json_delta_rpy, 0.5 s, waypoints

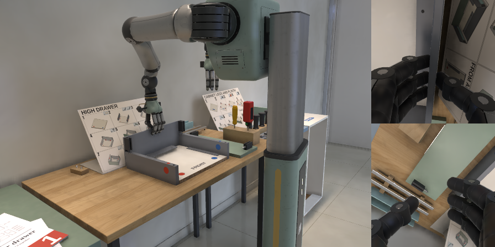R 360 -361 309, 1 0 -100, -51 86 0, 36, tips 0 -28 145, 23 26 147, 0 26 146, -23 26 146. L 514 -48 132, -7 4 -100, 98 -18 -8, 2, tips 0 10 145, 23 -10 147, 0 -10 146, -23 -10 146. Base. Camera -359 1117 521, 50 -83 -24, -86 -51 -4

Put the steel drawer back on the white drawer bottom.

{"right": {"position": {"x": -0.3, "y": 0.1, "z": 0.1}, "grip": 0.29, "thumb": {"thumb_x": 0.0, "thumb_y": -0.4, "thumb_z": -0.2}, "index": {"index_x": 0.0, "index_y": 0.1, "index_z": -0.1}, "middle": {"middle_x": 0.0, "middle_y": 0.1, "middle_z": -0.1}, "ring": {"ring_x": 0.0, "ring_y": 0.1, "ring_z": -0.1}}, "left": {"position": {"x": 0.3, "y": 0.5, "z": -9.6}, "rotation": {"roll": 0.1, "pitch": 0.0, "yaw": 0.0}, "grip": 0.00, "thumb": {"thumb_x": 0.0, "thumb_y": -23.0, "thumb_z": -13.0}, "index": {"index_x": 0.0, "index_y": 15.5, "index_z": -7.2}, "middle": {"middle_x": 0.0, "middle_y": 16.0, "middle_z": -8.0}, "ring": {"ring_x": 0.0, "ring_y": 14.9, "ring_z": -7.0}}}
